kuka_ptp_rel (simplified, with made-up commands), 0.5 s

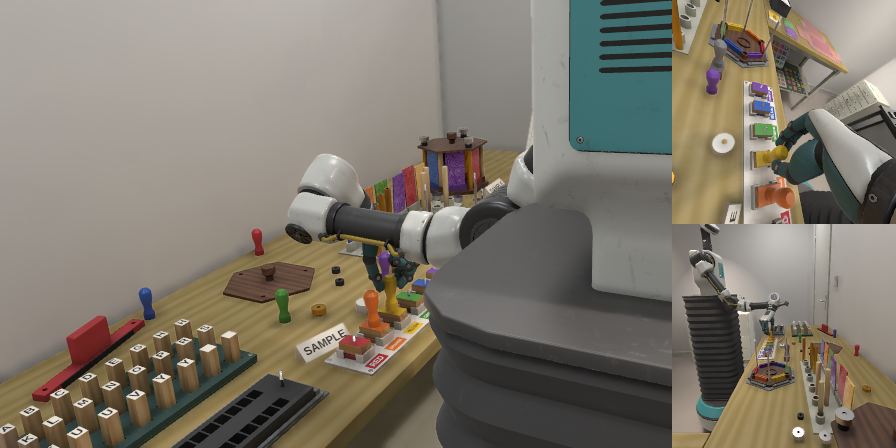R joints 27 1 66 -33 -108 115, 458 -347 86, 4 -2 -100, -52 -85 -1, 19, tips 14 26 125, 23 61 126, 6 60 125, -10 43 56, -22 42 51. Torso joints 451. Base. Camera -100 547 546, 56 -76 -32, -82 -56 -10

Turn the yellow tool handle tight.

PTP_REL {A1 -17.51, A2 4.85, A3 25.12, A4 10.47, A5 26.78, A6 -52.31}
GRIP(33.2)
SET_thumb({thumb_x 1.4, thumb_y -2.6, thumb_z 0.1})
SET_index({index_x 0.8, index_y 8.7, index_z 0.3})
SET_middle({middle_x -0.4, middle_y 9.8, middle_z 0.0})
SET_ring({ring_x 0.2, ring_y -1.7, ring_z 6.7})
SET_little({little_x -0.7, little_y -1.5, little_z 4.8})
